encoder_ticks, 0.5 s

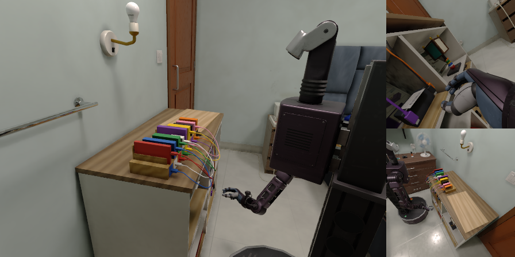R joints 5 26 -72 60 -80 -70 -132, 390 -178 487, 89 42 -17, 42 -91 -4, 21, tips 13 22 104, 19 56 106, 6 56 105, -8 34 55, -18 33 50. Torso joints 509. Base. Camera -46 679 1214, 58 -74 -34, -78 -63 3
2106,2347,1231,2726,1134,1257,552,21,13,22,104,19,56,106,6,56,105,-8,34,55,-18,33,50,509,0,0,2048

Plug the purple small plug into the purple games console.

2120,2312,1232,2651,1116,1264,574,21,13,22,104,19,57,106,6,57,105,-8,34,55,-18,33,50,509,0,0,2048
